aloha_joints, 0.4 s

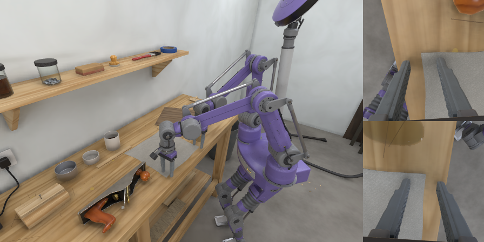R joints -21 -2 115 -3 82 -23, 323 -44 26, 1 0 -100, -69 73 0, 40. L joints -3 25 103 0 82 -133, 523 145 26, 0 0 -100, 69 -73 0, 40. Torso joints 275. Camera 602 847 735, -17 -84 -51, -98 18 3
[-0.057, 0.428, 1.799, -0.008, 1.423, -2.325, 0.50, -0.360, -0.037, 2.002, -0.054, 1.429, -0.395, 0.50, 0.275]

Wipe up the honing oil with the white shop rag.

[-0.056, 0.448, 1.836, -0.008, 1.423, -2.326, 0.50, -0.357, -0.011, 2.050, -0.054, 1.429, -0.398, 0.50, 0.275]
